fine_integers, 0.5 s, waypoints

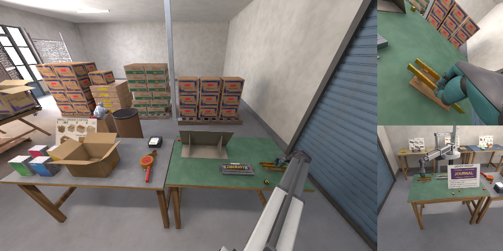R 498 -672 43, 0 0 -100, 95 -31 0, 0, tips 16 42 121, 21 56 121, 4 55 123, -12 54 119, -28 53 107. Base. Camera 41 144 786, 83 -23 -51, -27 -96 0
49819,-67200,4285,25350,18500,-28,0,1552,4182,12124,2131,5595,12134,430,5504,12313,-1210,5423,11939,-2801,5285,10682,0,0,0

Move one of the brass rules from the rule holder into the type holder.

49810,-67197,5660,25407,18420,-17,0,1728,5995,11216,2026,4501,11764,481,4573,11853,-1232,5274,11878,-2788,5297,10696,9,24,-1
